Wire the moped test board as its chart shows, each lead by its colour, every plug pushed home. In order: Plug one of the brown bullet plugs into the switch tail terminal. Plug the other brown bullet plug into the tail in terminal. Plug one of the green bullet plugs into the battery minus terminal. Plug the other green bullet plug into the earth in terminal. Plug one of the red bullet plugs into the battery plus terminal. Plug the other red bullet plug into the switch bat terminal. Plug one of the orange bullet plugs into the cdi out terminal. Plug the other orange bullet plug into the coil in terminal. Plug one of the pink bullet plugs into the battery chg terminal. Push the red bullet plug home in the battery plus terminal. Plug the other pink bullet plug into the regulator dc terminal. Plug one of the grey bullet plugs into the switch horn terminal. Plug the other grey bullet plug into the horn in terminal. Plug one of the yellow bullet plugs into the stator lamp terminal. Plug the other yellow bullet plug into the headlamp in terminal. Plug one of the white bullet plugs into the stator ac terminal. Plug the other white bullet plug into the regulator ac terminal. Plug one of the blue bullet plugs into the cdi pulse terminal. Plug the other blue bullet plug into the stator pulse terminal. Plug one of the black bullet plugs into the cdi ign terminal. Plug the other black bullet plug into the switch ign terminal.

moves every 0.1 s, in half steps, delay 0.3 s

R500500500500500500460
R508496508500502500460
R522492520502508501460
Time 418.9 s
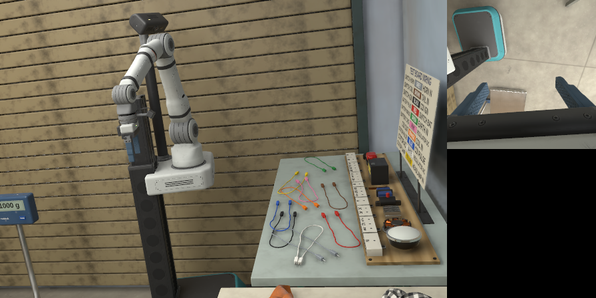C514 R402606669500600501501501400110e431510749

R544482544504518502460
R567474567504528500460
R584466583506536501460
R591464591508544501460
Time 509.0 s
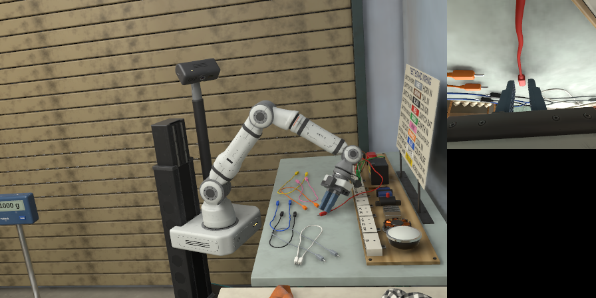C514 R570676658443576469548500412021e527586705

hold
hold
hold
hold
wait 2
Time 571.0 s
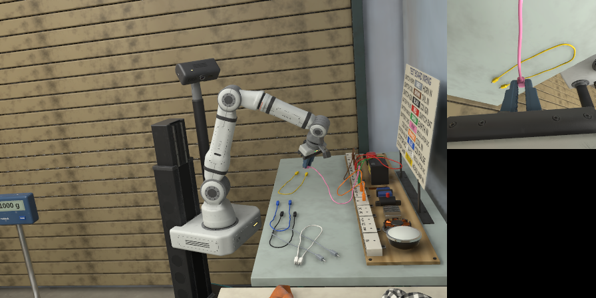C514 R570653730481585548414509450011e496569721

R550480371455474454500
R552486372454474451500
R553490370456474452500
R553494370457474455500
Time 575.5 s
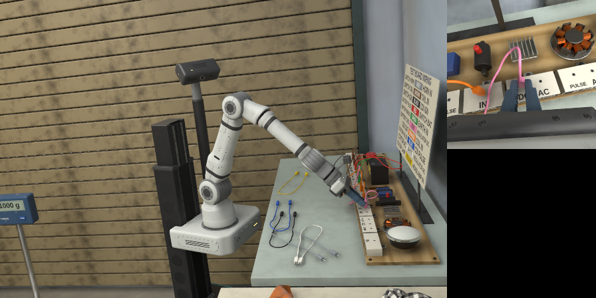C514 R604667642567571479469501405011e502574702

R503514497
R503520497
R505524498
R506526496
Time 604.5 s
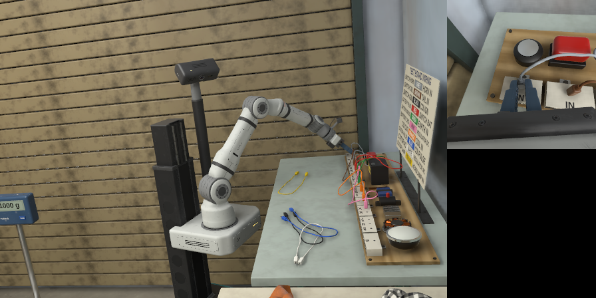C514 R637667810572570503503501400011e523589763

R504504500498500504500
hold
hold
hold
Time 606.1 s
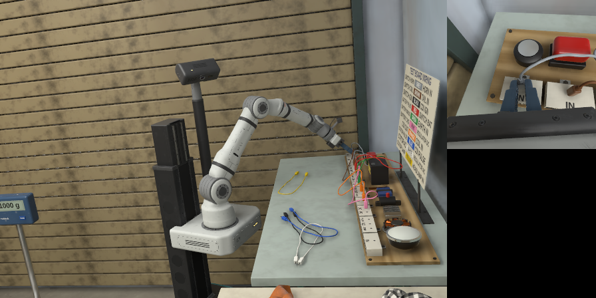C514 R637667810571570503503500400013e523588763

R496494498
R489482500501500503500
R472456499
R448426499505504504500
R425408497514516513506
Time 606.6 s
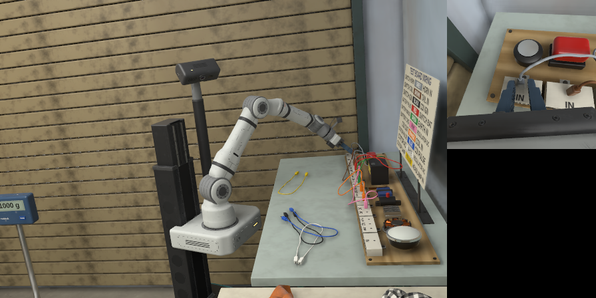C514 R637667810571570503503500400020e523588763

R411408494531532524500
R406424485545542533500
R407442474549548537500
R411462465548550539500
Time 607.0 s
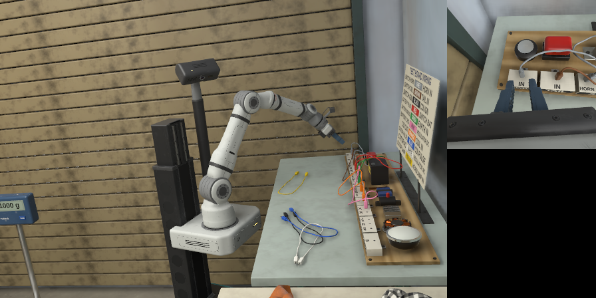C514 R625651810567574503495507400026e514581759

R418480457548550539500
R421492450548550539500
R428502444550550540500
R434510440550550540500
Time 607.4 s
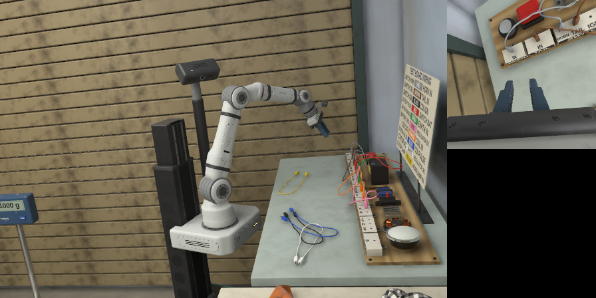C514 R606640804548587511458534416026e502573749

R441518437549550537500
R442522437547548536500
R445530436549548537500
R447538433548548539500
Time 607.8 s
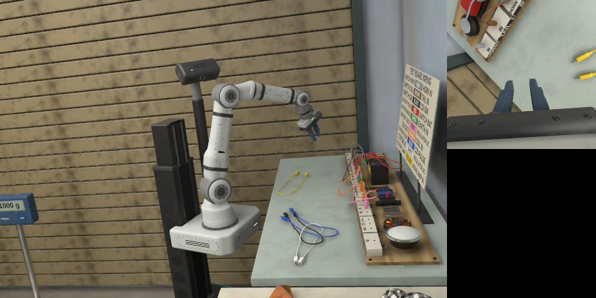C514 R591641792530591529423541452026e492568739

R447548431548548539500
R452560435546548535500
R458574442543544532500
R467578455534534526500
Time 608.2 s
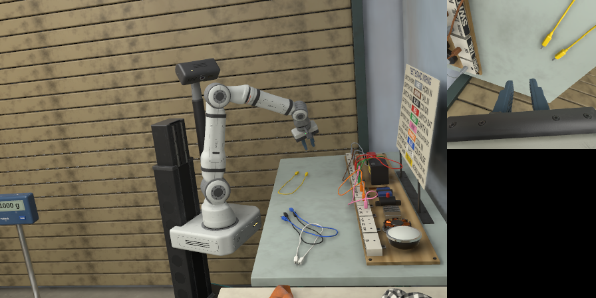C514 R580648778520584551404526496026e483566731

R481570474521520516500
R491554491508510508500
R498536499501504503500
R499520502
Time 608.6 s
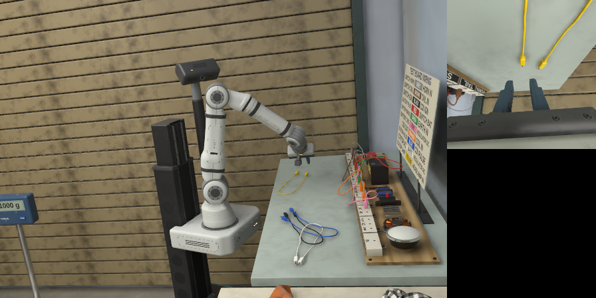C514 R572663767521571567404502527026e483566728

hold
R499502502
hold
hold
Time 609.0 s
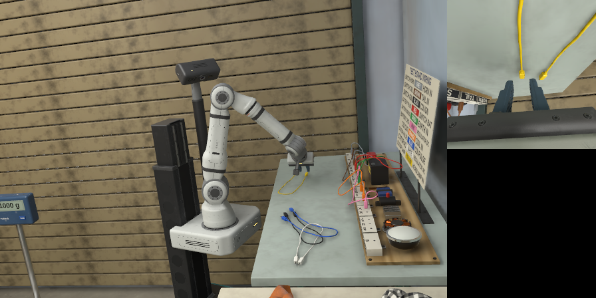C514 R571670767521570568405500530026e488567727

R510510526500502500495
R517522551499504502500
R517532551499506502500
R512528532
R506524516500504500500
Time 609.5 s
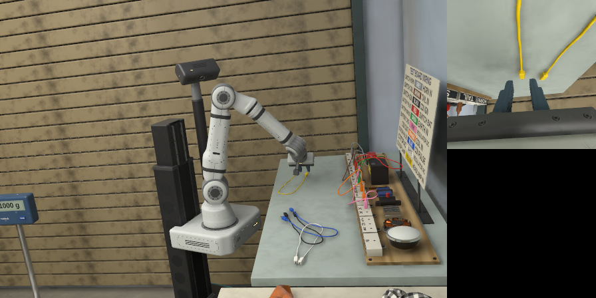C514 R572670768522570568405500531026e490567728

R505520509
R500512504
R499504502500500500479
hold
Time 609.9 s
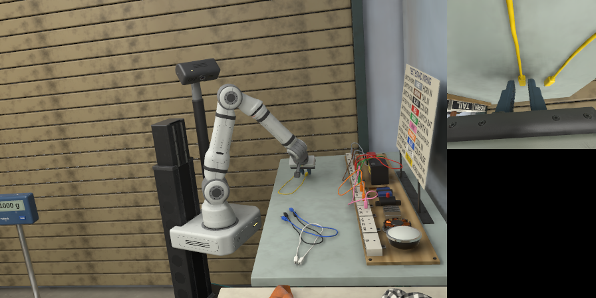C514 R575677777523571567406499534021e496568730

hold
hold
hold
hold
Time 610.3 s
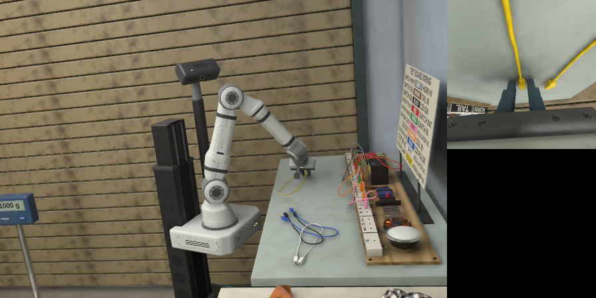C514 R575678777523571566406499534014e497569731

R501498498
R501488498
R501474494
R502454477
R502436455498498499500
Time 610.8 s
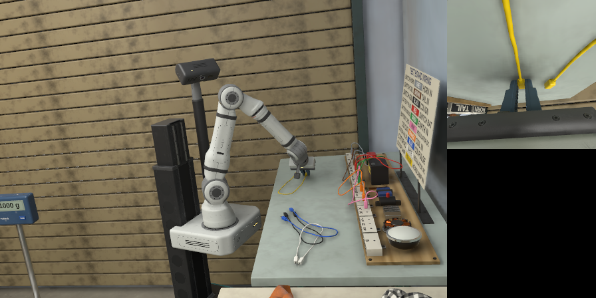C514 R575678777523571567406499534011e497569731

R505428424495496498500
R509432401491492496500
R510442384482486492500
R511452376474480491500
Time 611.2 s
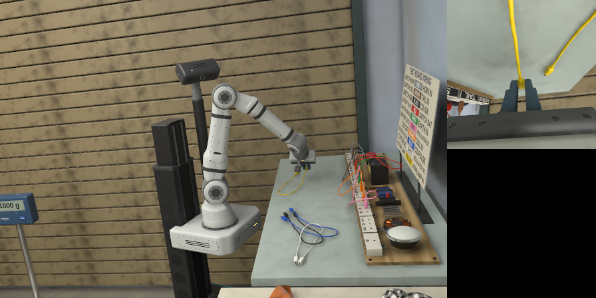C514 R575667770523571566406500533011e490567729

R510458373468476488500
R514466370465474485500
R514470370462472483500
R514474369459472484500
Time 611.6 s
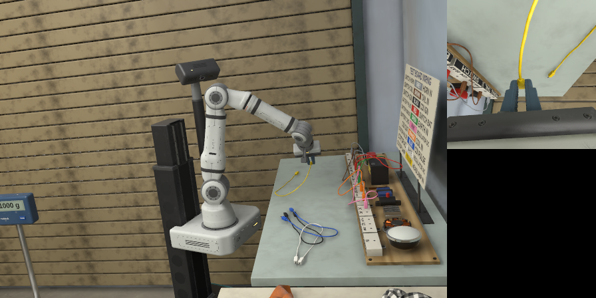C514 R577655746521579558403510522011e484566725

R515478367457470483500
R515480367456468481500
R518484366456466481500
R518486366454466480500
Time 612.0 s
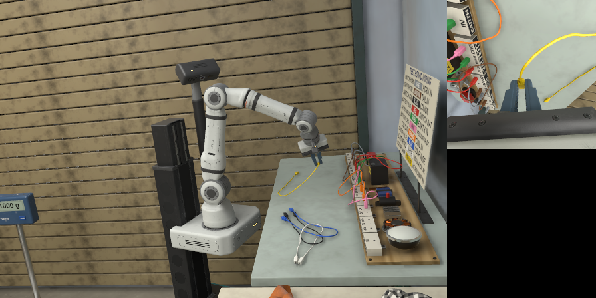C514 R580649719521589540403524498011e484566723

R519488364453466482500
R519488364454466480500
R521492363454466480500
R521496363454468480500
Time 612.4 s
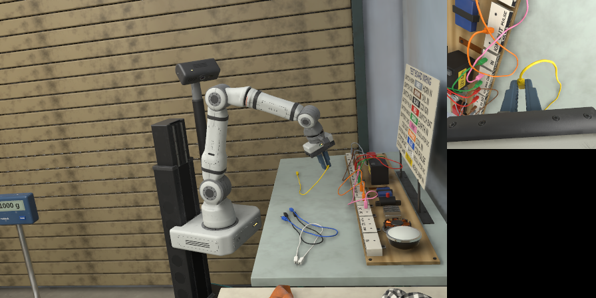C514 R584646691528595517411532467011e486566720

R521496363454468480500
R523498364455468482500
R524502362457470483500
R526504363460470482500
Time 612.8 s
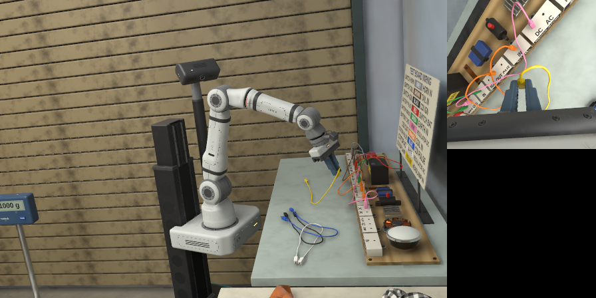C514 R588644663539592495427528438011e488567715

R526508363462472483500
R527514363465474485500
R529522366469478486500
R528532372473482488500
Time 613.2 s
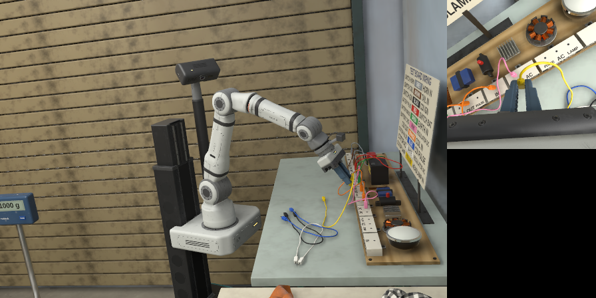C514 R593644635553583481446515417011e493570707

R526544398480488491500
R522554425
R515556456
R508554477
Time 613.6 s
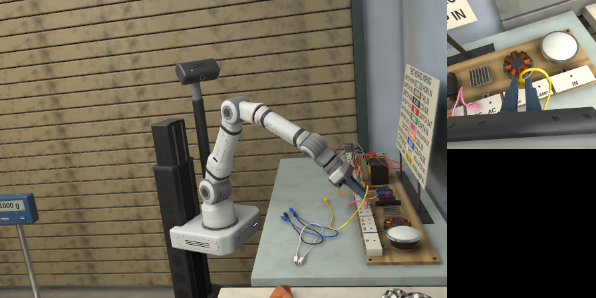C514 R598649608563573474460502408011e501577692

R499540493
R492526499
R483512503
R478506506
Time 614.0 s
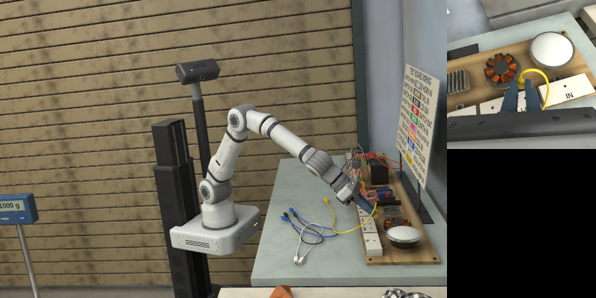C514 R601660600565571473461500408011e507584683

R485500504
R495500502
hold
hold
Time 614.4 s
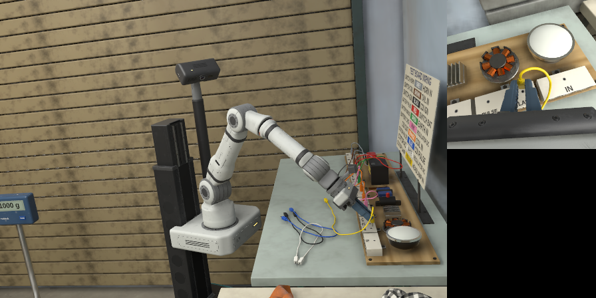C514 R597662600565571473461500408011e506583682

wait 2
R497502501
R497504501
R498508499
R500510500
